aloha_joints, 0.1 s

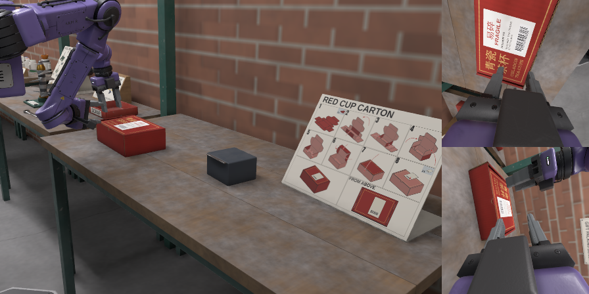R joints 107 -10 24 133 -52 125 -152, 386 -13 164, 86 48 -18, 21 0 98, 50. L joints 136 -6 18 107 -23 -26 -38, 496 109 149, 17 -1 -98, -98 -4 -17, 50. Torso joints 806. Base. Camera -185 -1387 509, 60 74 -31, 78 -63 2
[2.370, -0.104, 0.319, 1.859, -0.400, -0.454, -0.667, 0.53, 1.870, -0.171, 0.425, 2.322, -0.902, 2.185, -2.649, 0.53, 0.806, 0.000, 0.000, 0.000]

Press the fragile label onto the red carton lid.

[2.460, 0.017, 0.234, 1.977, -0.437, -0.412, -0.717, 0.53, 1.870, -0.171, 0.425, 2.323, -0.902, 2.187, -2.650, 0.53, 0.806, 0.000, 0.000, 0.000]
